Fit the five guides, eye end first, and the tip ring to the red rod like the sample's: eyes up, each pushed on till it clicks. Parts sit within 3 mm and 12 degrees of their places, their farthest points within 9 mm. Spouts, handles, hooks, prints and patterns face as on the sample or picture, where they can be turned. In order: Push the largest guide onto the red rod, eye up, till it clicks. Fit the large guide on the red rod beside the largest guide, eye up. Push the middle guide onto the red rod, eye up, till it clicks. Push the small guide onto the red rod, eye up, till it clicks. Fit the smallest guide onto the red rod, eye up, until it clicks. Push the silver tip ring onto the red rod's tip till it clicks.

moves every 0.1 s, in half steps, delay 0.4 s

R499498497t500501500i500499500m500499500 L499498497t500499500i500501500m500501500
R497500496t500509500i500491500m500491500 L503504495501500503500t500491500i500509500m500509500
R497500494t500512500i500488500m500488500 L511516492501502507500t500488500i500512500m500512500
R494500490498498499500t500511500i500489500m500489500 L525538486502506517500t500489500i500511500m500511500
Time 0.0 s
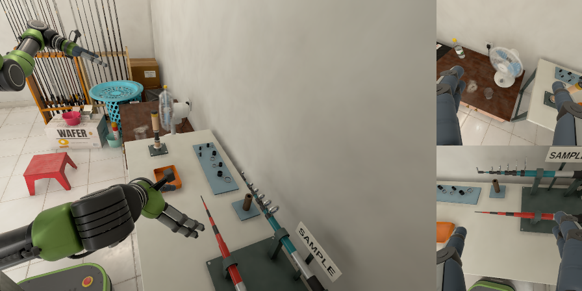C537 R486614334561570536552498415126t500425646i512574647m488574647e380586273 L364589518567554550563493423126t500575645i512426647m488426647e331574420

R490502485t500510499i500490499m500490499 L541562479506510528500t500489500i500511500m500511500
R489502483496496498500t500511500i500489500m500489500 L550580470508512536500t500489500i500511500m500511500
R488504480496496498500t500511500i500489500m500489500 L553590465508514540500t500489500i500511500m500511500
R489502483t500512500i500488500m500488500 L550588461508516540500t500489500i500511500m500511500
R490502485498496499500t500511500i500489500m500489500 L543582462509516539500t500489500i500511500m500511500
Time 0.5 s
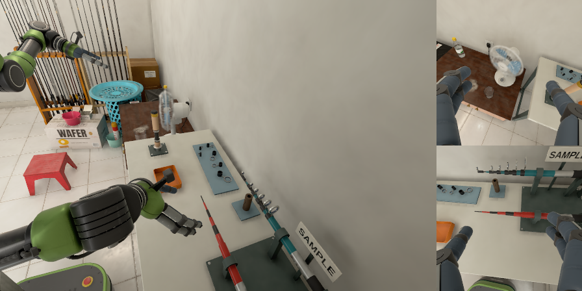C537 R486614333561571536552498415109t500436646i512562647m488562647e380586272 L365592518566556550563496422110t500564646i512437647m488437647e331575420

Rt500511500i500489500m500489500 L536574462510516537500t500489500i500511500m500511500
R495500493t500511500i500488500m500488500 L531568462510516537500t500489500i500512500m500512500
Rt500512500i500488500m500488500 L527562462511518535500t500489500i500512500m500512500
Rt500512500i500488500m500488500 L525558461511520535500t500488500i500512500m500512500
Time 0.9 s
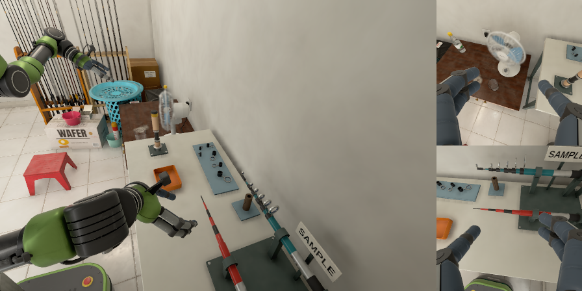C537 R485615331561571536554496416084t500449646i512550647m488550647e378586272 L373605513557567548556511418085t500552646i512450647m488450647e337577415

Rt500512500i500488500m500488500 L521556461511520535500t500488500i500512500m500512500
Rt500513500i500488500m500488500 L519552460511520535500t500493498i500505499m500505499
L516550461512522533500t500479493i500517496m500517496
Rt500513496i500490497m500490497 L513546462512522533500t500493498i500506499m500506499
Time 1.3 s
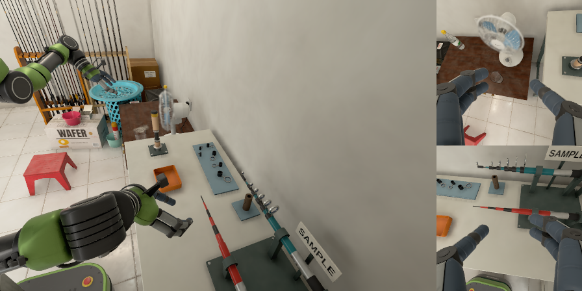C537 R484615330561571536555495417057t500462646i512536647m488536647e377586272 L378617508547575547545526414058t500539646i512463647m488463647e341579410

Rt500504500i500496500m500496500 L508538468510520528500t500482494i500515496m500515496
Rt500511497i500492498m500492498 L505528473508514523500t500508504i500495502m500495502
Rt500521490i500483494m500483494 L502516483506510514500
Rt500505499i500496499m500496499 L501508489t500512504
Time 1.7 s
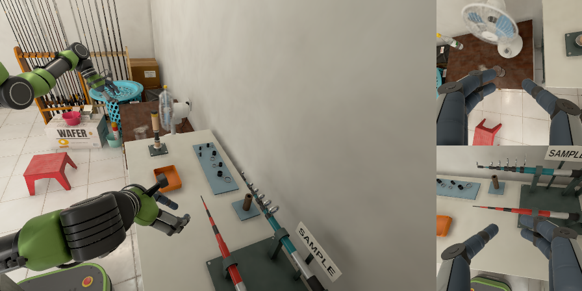C537 R484615330561571536555495417029t500477646i512523647m488523647e377586272 L382627502537580547528539412033t500525644i512474646m488474646e343581406

Rt500492503i500504502m500504502
hold
hold
hold
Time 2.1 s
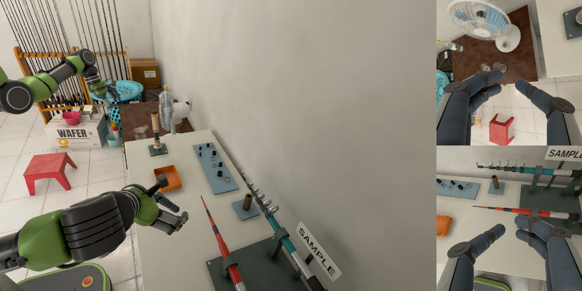C537 R484615330561571536555495417007t500490642i512513645m488513645e377586272 L383632498530582548514546413025t500521644i512479646m488479646e345582402

hold
hold
R497498496 L497496496
hold
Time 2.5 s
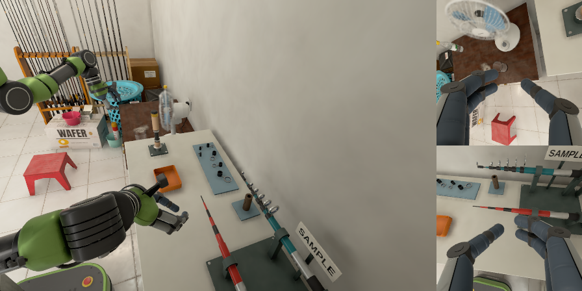C537 R484615330561571536555495417016t500483645i512516646m488516646e377586272 L383633497530582548513547413034t500526645i512475647m488475647e345582401

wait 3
B503503497
B510510488
B521519476
B531528465
B539535456
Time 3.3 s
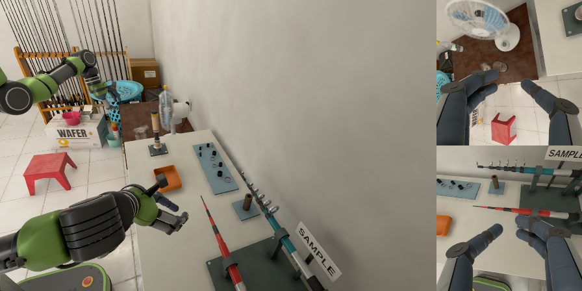C537 R483615330561571536555495417018t500482645i512517646m488517646e377586271 L383633497530582548513547413034t500526645i512475647m488475647e345582401

B545540450
B548543447
R501500498 B548542446
L498496495 B544539449
